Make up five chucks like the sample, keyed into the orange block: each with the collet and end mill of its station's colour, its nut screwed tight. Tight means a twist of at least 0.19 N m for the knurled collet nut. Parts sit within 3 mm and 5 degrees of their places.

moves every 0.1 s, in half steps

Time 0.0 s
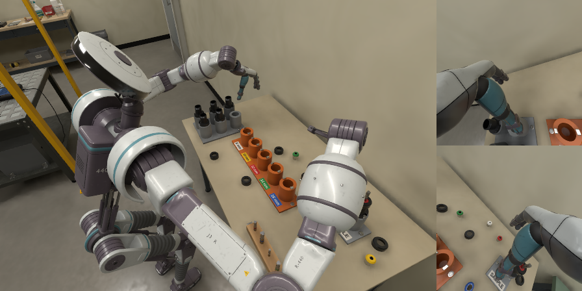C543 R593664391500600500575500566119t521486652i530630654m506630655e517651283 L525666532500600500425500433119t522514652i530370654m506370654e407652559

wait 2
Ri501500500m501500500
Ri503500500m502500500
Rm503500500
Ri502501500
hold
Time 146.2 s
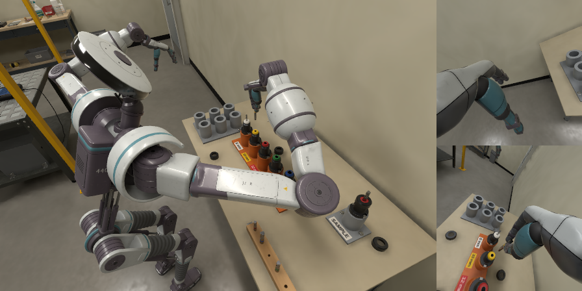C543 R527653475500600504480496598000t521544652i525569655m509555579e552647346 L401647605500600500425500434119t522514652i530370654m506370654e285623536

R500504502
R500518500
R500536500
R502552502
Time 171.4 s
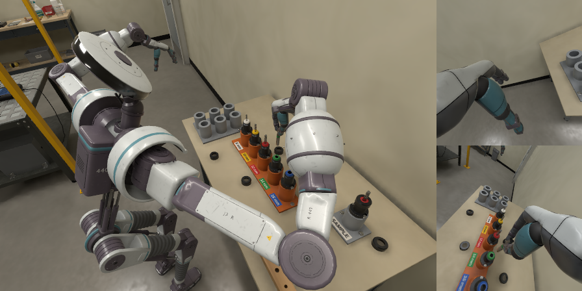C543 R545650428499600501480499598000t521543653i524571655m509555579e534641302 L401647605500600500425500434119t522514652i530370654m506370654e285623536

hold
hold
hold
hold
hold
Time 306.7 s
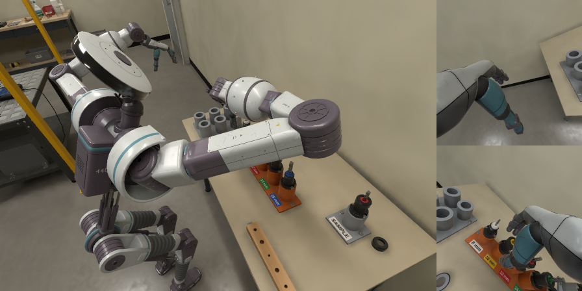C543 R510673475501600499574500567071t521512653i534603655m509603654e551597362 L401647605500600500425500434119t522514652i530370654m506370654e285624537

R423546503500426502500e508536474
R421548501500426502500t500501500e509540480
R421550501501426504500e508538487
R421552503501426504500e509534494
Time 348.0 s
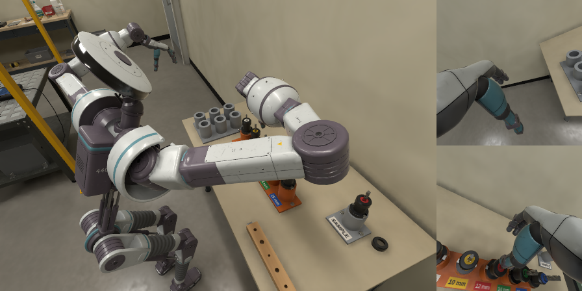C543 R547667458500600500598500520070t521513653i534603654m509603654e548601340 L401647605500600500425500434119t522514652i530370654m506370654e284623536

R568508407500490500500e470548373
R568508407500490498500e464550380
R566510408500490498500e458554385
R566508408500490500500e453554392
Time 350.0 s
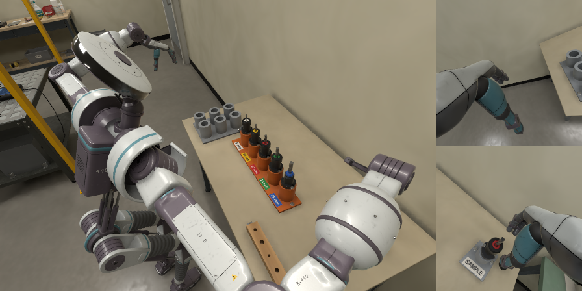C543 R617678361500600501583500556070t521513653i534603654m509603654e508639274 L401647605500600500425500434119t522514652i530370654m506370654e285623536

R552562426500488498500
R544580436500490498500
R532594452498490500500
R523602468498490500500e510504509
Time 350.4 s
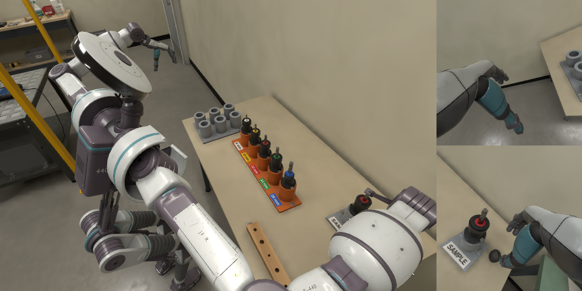C543 R626694347500600500578500563070t521513653i534603654m509603654e509639274 L401647605500600500425500434119t522514652i530370654m506370654e285623536

R512598486500492498500
R505582495
R500550498500498498500
R498520498
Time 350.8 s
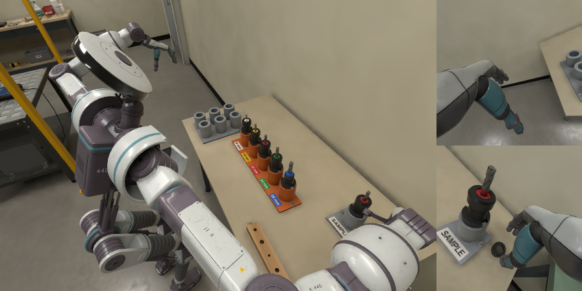C543 R628711345500600500575500566070t521513653i534603654m509603654e510639275 L401647605500600500425500434119t522514652i530370654m506370654e285623536

R498504500
hold
hold
R500520502t500503500i500498500m500499500
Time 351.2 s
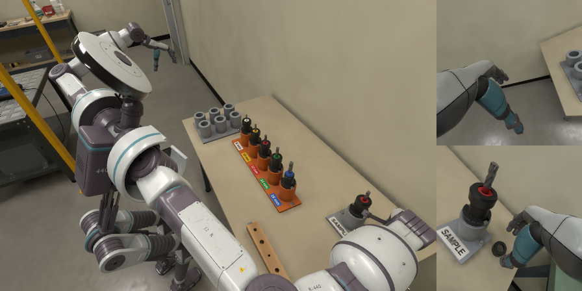C543 R628711345501600500575499566070t521513653i534603654m509603654e510639275 L401647605500600500425500434119t522514652i530370654m506370654e285623536

R500538502500498502500t500506500i500494500m500495500
R500552502
R502552502t500505500i500495500m500495500
R500552500i500499500m500499500
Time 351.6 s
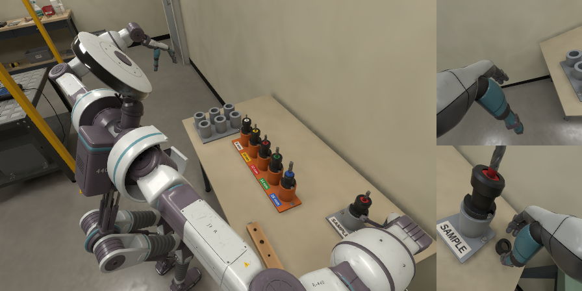C543 R628721346500600500575500567059t521518653i534597654m509598654e513638277 L401647605500600500425500433119t522514652i530370654m506370654e285623536

R498544500t501510499i499495500m500496499
R500528500t500501500i500499500m500498500
R500512500t500504500i500497500m500497500
R500502500t500496501i500502500m500500501
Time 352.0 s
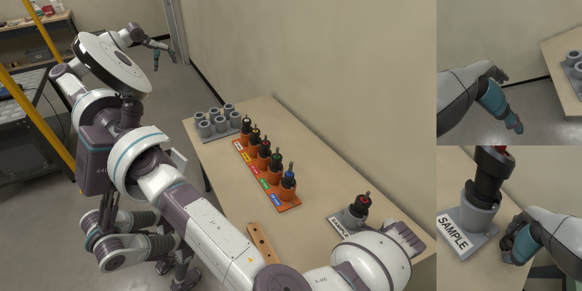C543 R628727346500600500575500566051t521523653i534594654m509595654e514637279 L401647605500600500425500434119t522514652i530370654m506370654e285623536

hold
hold
Rt500504500i500496500m500496500
Rt500506500m500495500
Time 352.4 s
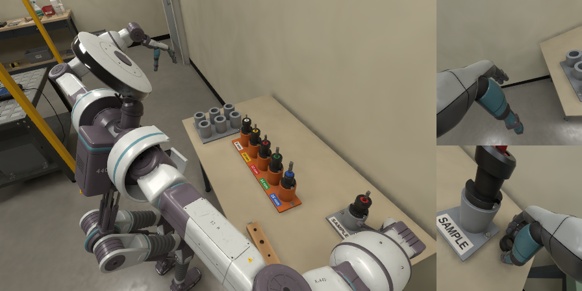C543 R628727345500600500575500566053t522521653i533595654m509595655e514637278 L401647605500600500425500434119t522514652i530370654m506370654e285623536

Ri500496500m500495500
Rt500504500i500496500m500495500
Rt500499500i500496500m500499500
Ri500496501
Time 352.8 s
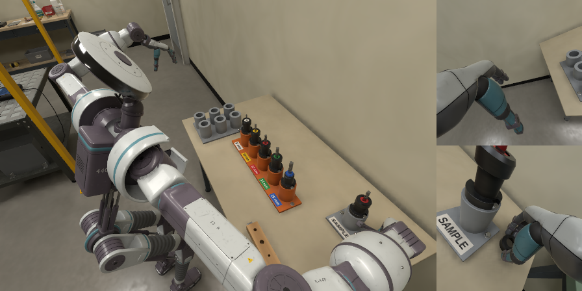C543 R628727346500600500575500566044t522525654i533589654m509590655e514637278 L401647605500600500425500434119t522514652i530370654m506370654e285623536

Rt500501499i500501500m500499499
Rt501514498i500496499m500493498
Rt502525494i499491497m500488496
Rt502533491i499485496m500484495
hold
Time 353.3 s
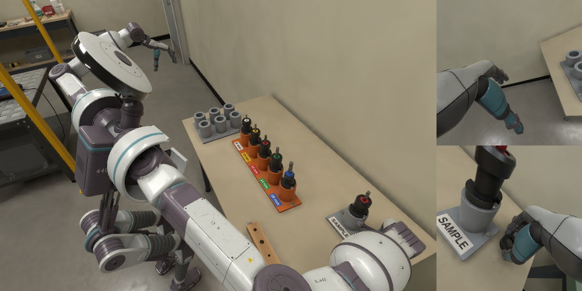C543 R628727345500600500575500566040t522528653i534588654m509589654e514637278 L401647605500600500425500434119t522514652i530370654m506370654e285623536

Rm499483495
R500484500502496500500
R500460500502488500500
R500428500500474500500
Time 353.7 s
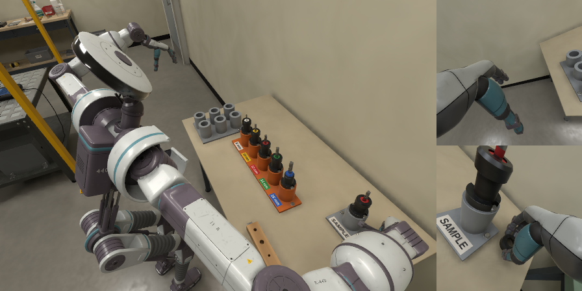C543 R628724345500600501572499569040t521528653i534587654m508589654e513637278 L401647605500600500425500434119t522514652i530370654m506370654e285623536

R500404500498460500500
R500388502500450500500
R500382502500446502500
R500382502500446502500
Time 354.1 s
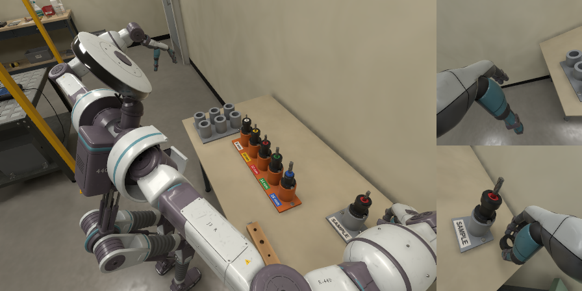C543 R628702345501600501546499589040t521528653i534587654m508589654e515636279 L401647605500600500425500434119t522514652i530370654m506370654e285623536

R500382502498446502500
R497384505498444502500
R490384512499440504500
R472396525499432504500
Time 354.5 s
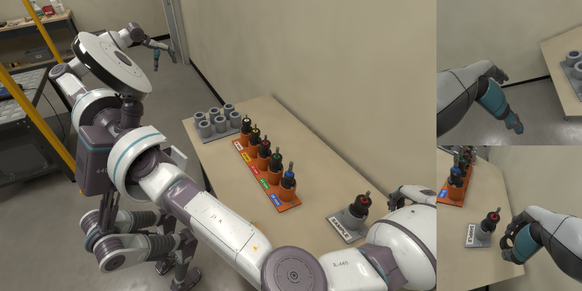C543 R627678346501600501507499600040t521528653i534587654m508589654e523630287 L401647605500600500425500434119t522514652i530370654m506370654e285623536

R450416543498426502500e538460546 Le500500498
R432440556498422502500
R420458566496422503500
R410474570496424503500
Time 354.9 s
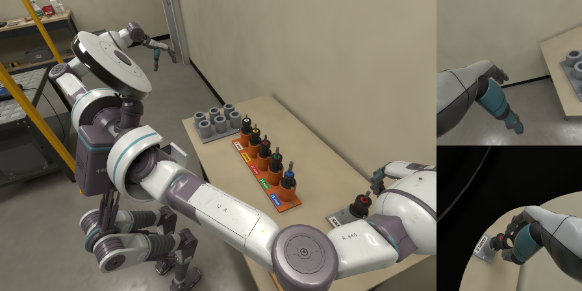C543 R614664356501600500454500589040t521528653i534587654m508589654e529624294 L401647605500600500425500433119t522514652i530370654m506370654e285623536

R409478574498424502500t504530492i497486497
R409480572498424502500e519482527
R411478574499422504500e522478533
R409476574499422504500e520474533
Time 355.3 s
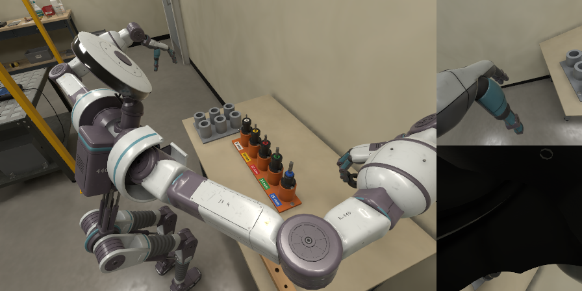C543 R595660371502600500415502552040t523528653i533588654m508588654e532621298 L401647605500600500425500434119t522514652i530370654m506370654e285623536

R409480574498424502500e522474537
R416482567498430502500e520476535
R428484557498440502500t501530491m500485495e518466535
R439484549498450502500e511452531
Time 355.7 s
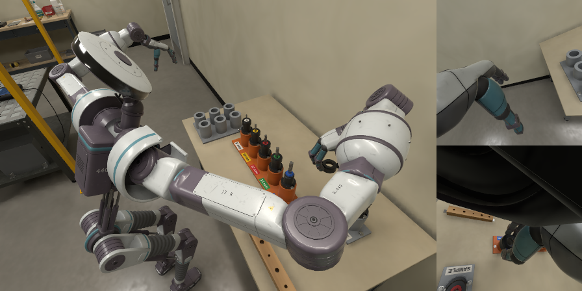C543 R580656384502600500400502509040t523528653i533588654m508588654e536615305 L401647605500600500425500434119t522514652i530370654m506370654e285623536

R437484549498448502500e508436533
R425482559498438502500e510424547
R418488565500428502500e509420555
R423508562500422502500e512436559
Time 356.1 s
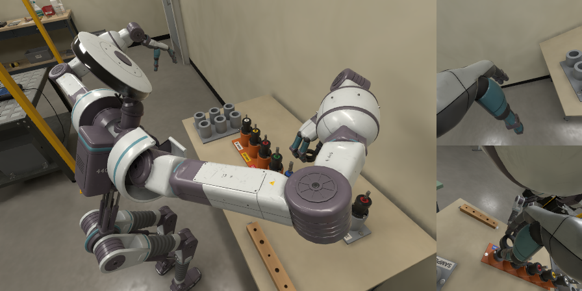C543 R564653396502600500408502461040t522528653i533588654m508589654e538601314 L401647605500600500425500433119t522514652i530370654m506370654e285623536

R437534549498426502500e515462552
R462558529498438502500e519498539
R484562513500454502500e515518520
R496542503502476500500e510520509
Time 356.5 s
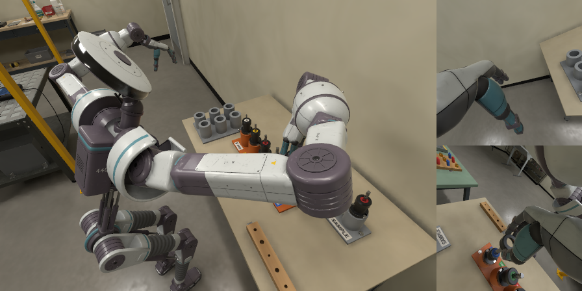C543 R554663404501600500435501424040t522528653i533588654m508589654e541598322 L401647606500600500425500434119t522514652i530370654m506370654e285623536

R498514500502492500500e504514499
R498500500
hold
hold
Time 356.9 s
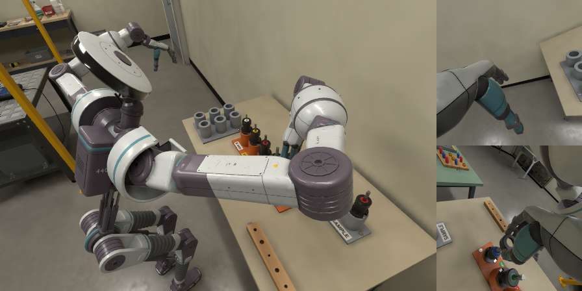C543 R554665404501600501438501422040t522528653i533588654m508589654e542600322 L401647605500600500425500434119t522514652i530370654m506370654e285623536

R500500500t500530491i499485496
R500508500
R500528502e506522501
R501548504e511534504
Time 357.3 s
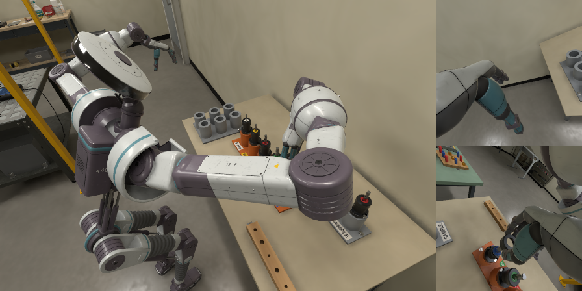C543 R554668404501600501437501422039t521528653i534587654m508589654e542602322 L401647605500600500425500434119t522514652i530370654m506370654e285623536

R502562502
R502564500
R500558498
R498546500
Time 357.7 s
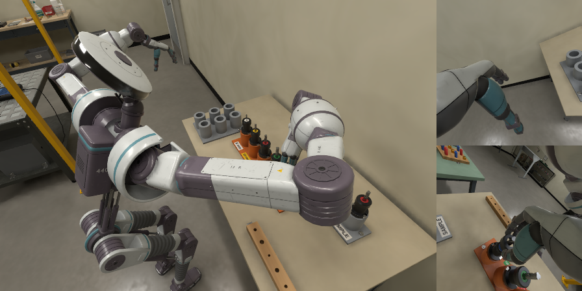C543 R555681404501600501437501422039t521528653i534587654m508589654e544608323 L401647605500600500425500434119t522514652i530370654m506370654e285623536

R498536500
R500526500e503504506
R500520500e501496504
R500514500500502502500e500498502
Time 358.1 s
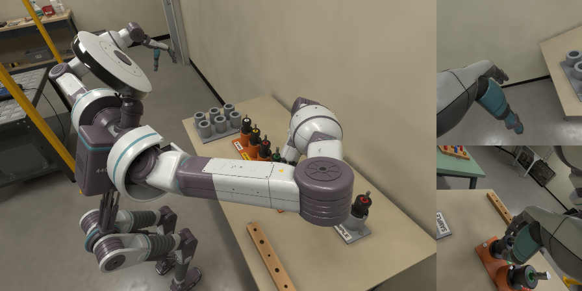C543 R555687404501600501437501422039t521528653i534587654m508589655e545609324 L401647605500600500425500434119t522514652i530370654m506370654e285623536

R500508500500510502500
R498504500500522500500
R498504500500538500500t503530491
R498504500500560500500
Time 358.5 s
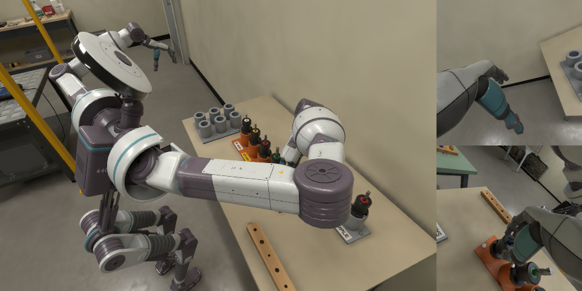C543 R555688404501600500426501432039t521528653i534587654m508588654e544610323 L401647605500600500425500434119t522514652i530370654m506370654e285623536

R498504500500588500500
R498504500502606502500
R500504500502614502500
R500504498502616502500
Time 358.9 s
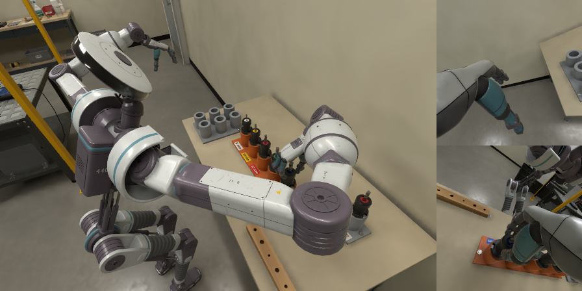C543 R555688404501600500400501496039t522528653i534587654m508588654e539617310 L401647605500600500425500434119t522514652i530370654m506370654e285623536

R500504500502616500500
R500504500502614500500
R502502500502614500500
R502504500504612501500
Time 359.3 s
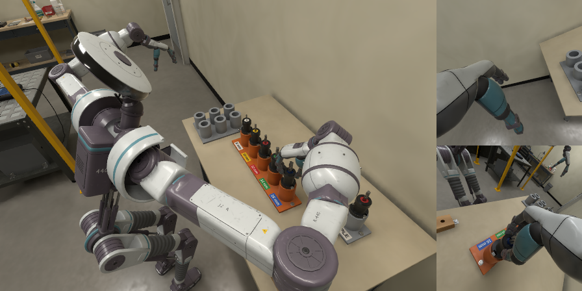C543 R554688404501600499429501570039t522528653i534587654m508588654e527628291 L401647605500600500425500434119t522514652i530370654m506370654e285623536

R502504500504604499500
R502502500504596499500
R502502500504590499500
R502502500502584498500e449532460
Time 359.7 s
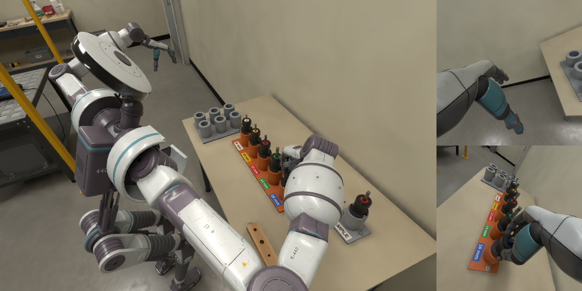C543 R554688404500600500492500600039t522528653i534587654m508588654e513637277 L401647605500600500425500434119t522514652i530370654m506370654e285623536

R504502499502580498500
R504502499502578498500
R504502499502576500500
R504502499502576498500e496502499
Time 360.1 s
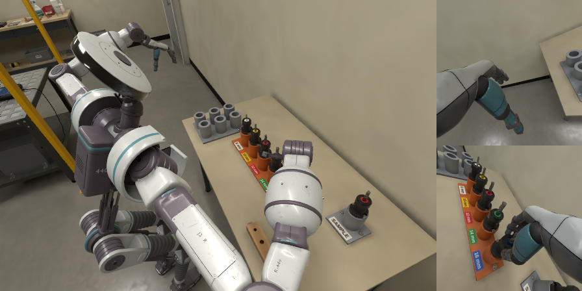C543 R554688404499600500547500588039t522528653i534587654m508588654e507639273 L401647605500600500425500433119t522514652i530370654m506370654e285623536

R502502500500578498500
R502502500500580498500
R504502499500582500500
R502502500500586500500
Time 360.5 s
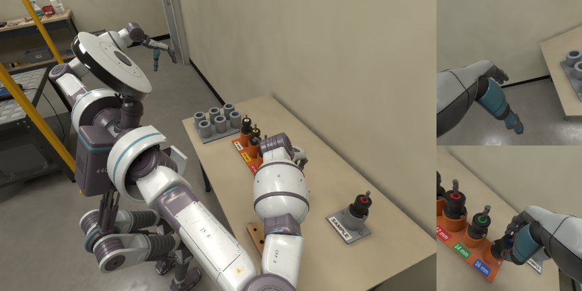C543 R554688404500600501587500549039t522528653i534587654m508588654e512637276 L401647605500600500425500433119t522514652i530370654m506370654e285624536

R502502500500590498500
R502502500498592498500
R502502500498596500500e590444602 Le500500498
R502502500496598503500
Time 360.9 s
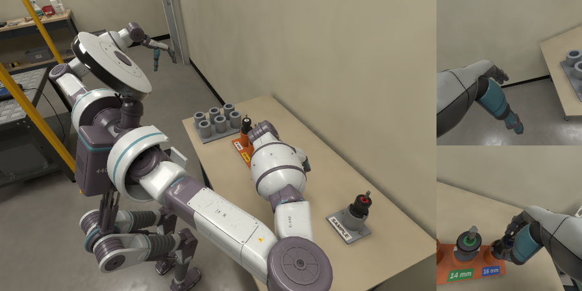C543 R554688405500600503599500484039t522528653i534587654m508588654e528628292 L401647605500600500425500433119t522514652i530370654m506370654e285624537

R502502500496602501500e580438616
R500502500496604503500e568448614
R500502500496608503500i497485496m501486496e555452608
R500500500494602503500e542456590
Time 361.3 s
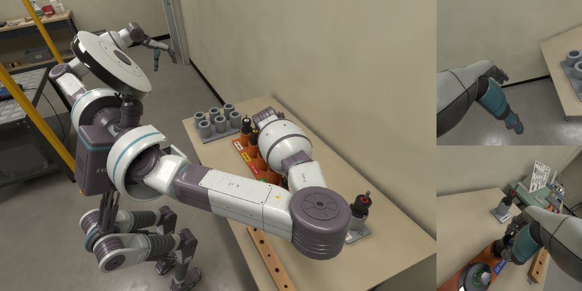C543 R555688404501600503561502421039t522528653i534587654m508588654e541618313 L401647605500600500425500434119t522514652i530370654m506370654e285624537

R500500500494564503500
hold
hold
hold
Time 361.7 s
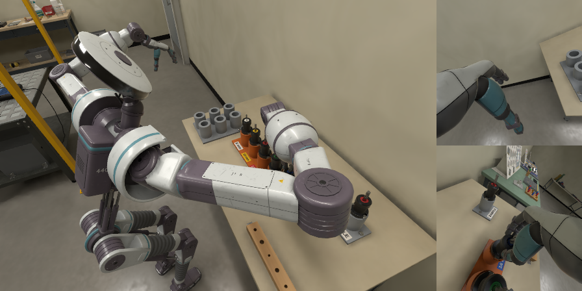C543 R555688404501600500536500407040t521528653i534587654m509588654e544614320 L401647605500600500425500434119t522514652i530370654m506370654e285624537

R498502498500498502500t502522495i498490498m500490497
R498502498500496502500t500506499i499497499m500497499
R498502498500494500500t500499500i500501500m500501500
R498502500500494500500e499494496
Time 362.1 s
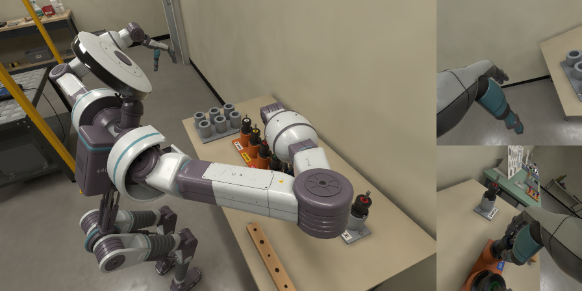C543 R555688404501600500539500408042t521526653i534588654m509589654e544614320 L401647605500600500425500434119t522514652i530370654m506370654e285624537

R498502500500492502500t499500500i500501500m500501500e498494498
R500502500500486502500t499500500i500501500m500501500
R500500500500472500500t499498500i500503500m500503500
R500498500500454500500t500494500i500507500m500507500
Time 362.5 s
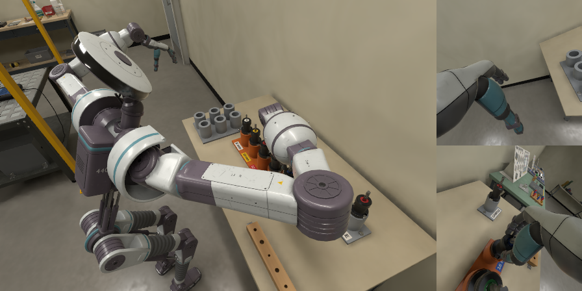C543 R555688404500600500549500413046t521524653i534590654m509591655e543614318 L401647605500600500425500434119t522514652i530370654m506370654e285624536

R500500498500428500500m500507500e472514444
R500500498502406500500t501497500i500503500m500503500 Le500498500
R498498498502398498500
R498498498502400498500
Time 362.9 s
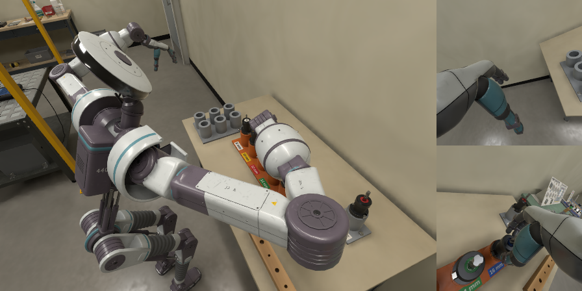C543 R555688405500600500590500457056t521520653i534596654m509597655e535619303 L401647606500600500425500434119t522514652i530370654m506370654e285623536

R499502496502402500500m500499500
R502500498502402500500
R502500498504404499500
R500500498504410499500
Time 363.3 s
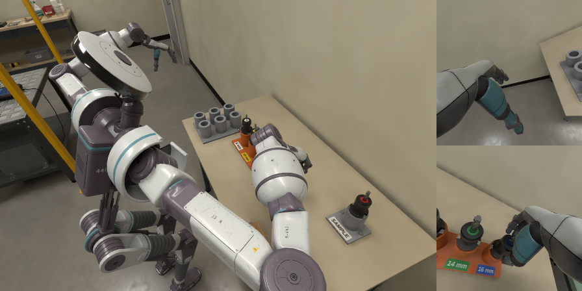C543 R554688405500600498597500526056t521520653i534595654m509596655e519633282 L401647605500600500425500434119t522514652i530370654m506370654e285623536

R500500498504414501500
R500502498504418501500e444520457
R502500500504420501500
R502500498504422501500
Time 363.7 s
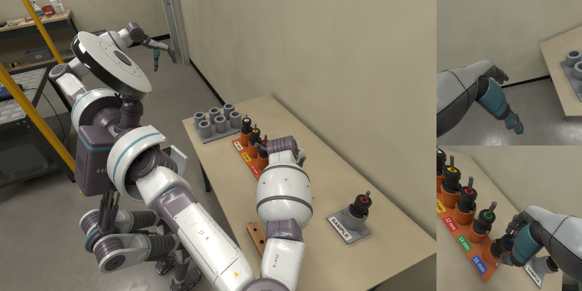C543 R554689404501600499565501576056t521520653i534595654m509596655e508638273 L401647605500600500425500434119t522514652i530370654m506370654e285624536

R502498500504424501500
R502500500502424502500
R502500502500424502500
R502500502501422504500
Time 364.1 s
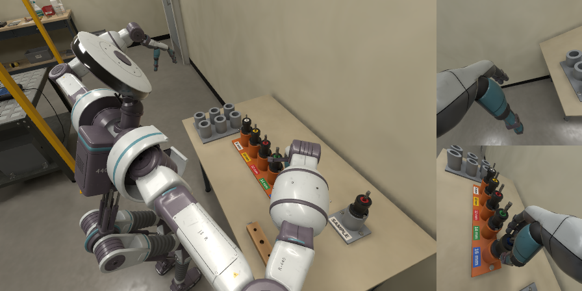C543 R554688404502600500515500599056t521520653i534595654m509596655e509637274 L401647605500600500425500434119t522514652i530370654m506370654e285624536

R500500502501418504500
R502500500500414502500
R500500502500406502500
R500498502498398502500
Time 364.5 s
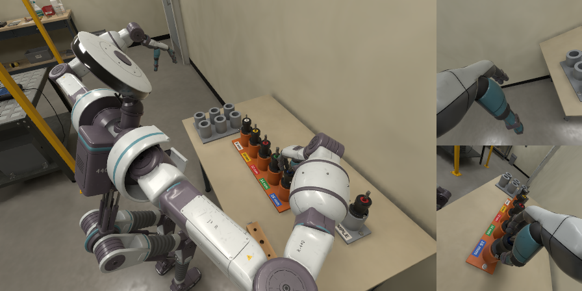C543 R554688404502600501454500589056t521520653i534595654m509596655e519632283 L401647605500600500425500434119t522514652i530370654m506370654e285624537

R501498504498392502500e580462590 Le500500498
R501500504496390503500
R501498504496388501500
R498500502496388501500e566468600
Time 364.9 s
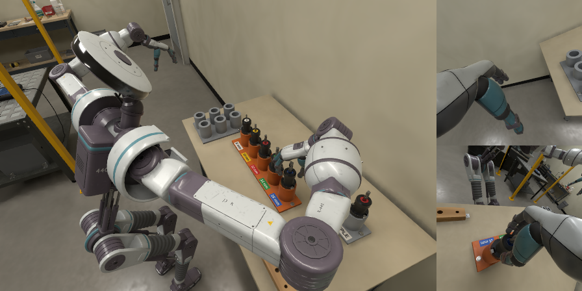C543 R555688404501600502405501530056t521520653i534595654m509596655e534626300 L401647605500600500425500433119t522514652i530370654m506370654e285624537

R498498502496388501500e555462596
R500498502496388501500
R500500502496388499500e538476579
R499498504496398499500
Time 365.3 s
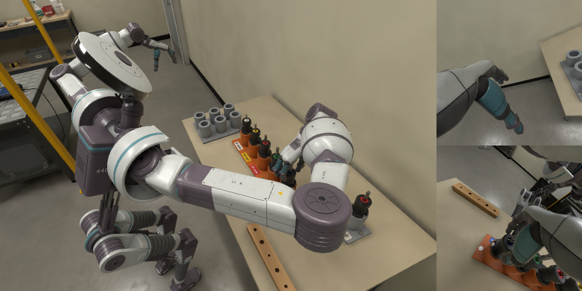C543 R555688404500600503412502452056t521520653i534595654m509596655e543620317 L401647605500600500425500433119t522514652i530370654m506370654e285624537

R498498502496424499500e518482544
R498498500496452499500
hold
R500500500498494500500
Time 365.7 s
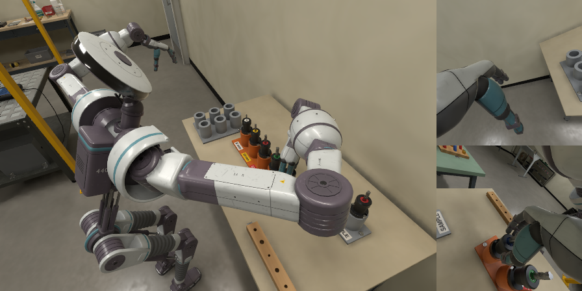C543 R554688404500600501437501422056t521520653i534595654m509596655e545618322 L401647605500600500425500434119t522514652i530370654m506370654e285624537

hold
hold
R500500500500502500500t500502500i500498500m500497500
R498500500500504500500t500505500i500496500m500495500
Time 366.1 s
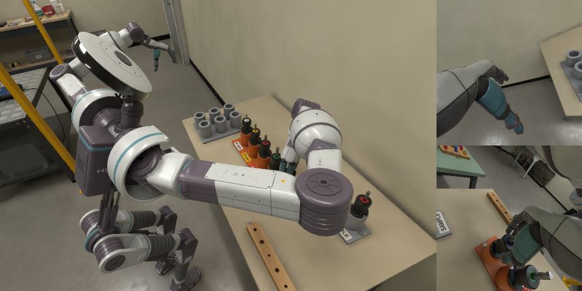C543 R555688404500600501438500422056t521520653i534595654m509596655e546618323 L401647605500600500425500434119t522514652i530370654m506370654e285624537

R498500500500506500500m500495500
Rt500504500i500496500m500495500
R500500500500504500500t500504500i500496500m500495500
R500500500500506500500m500495500
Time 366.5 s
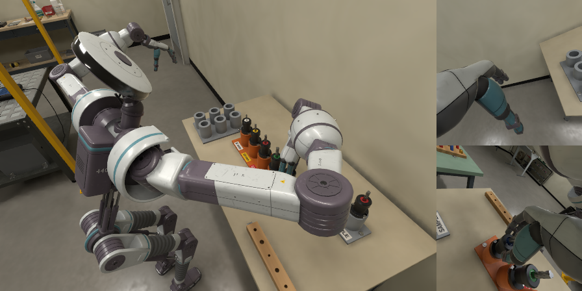C543 R554688404500600501435501424045t522525653i534590654m509589655e546618322 L401647605500600500425500434119t522514652i530370654m506370654e285624537

R500500500500510500500t500499500i500501500m500499500
R500500500500514500500t501511498i499496499m500495498
R500502500500526500500t502523495i498490498m500490496
R498502500500542500500t503531492i498486497m499486495
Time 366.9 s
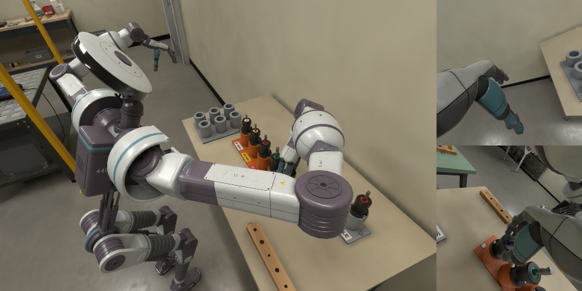C543 R554688405500600500426501432041t521527653i534589654m509587654e545619321 L401647605500600500425500433119t522514652i530370654m506370654e285624537

R498500500500570500500e484504464
R500500498502596500500t503531492i499485497m499485495 Le500492498
R500500498502612502500
R500500498502616502500
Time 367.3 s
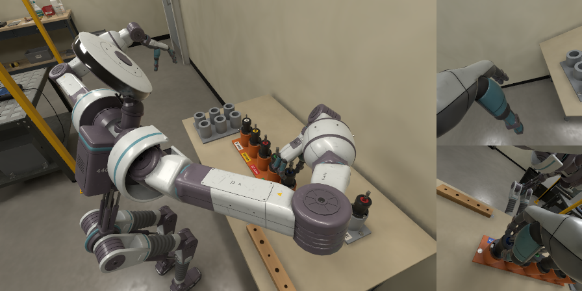C543 R554688405501600500401501489040t521527653i534588654m508586654e540620311 L401647606500600500425500434119t522514652i530370654m506370654e285623536

R499500496502616502500i498486497
R498500498502614500500
R498500498504614499500
R497500496504614499500
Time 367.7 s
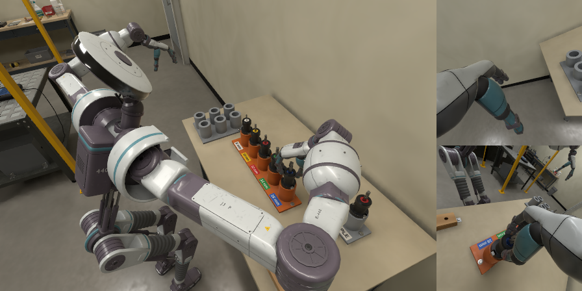C543 R554688405501600499425501566040t520527653i534588654m508586654e528628292 L401647605500600500425500434119t522514652i530370654m506370654e285623536

R497500496504608499500
R498500498504600499500
R498500498504592497500e433536440 Le498500500
R498500498504584497500
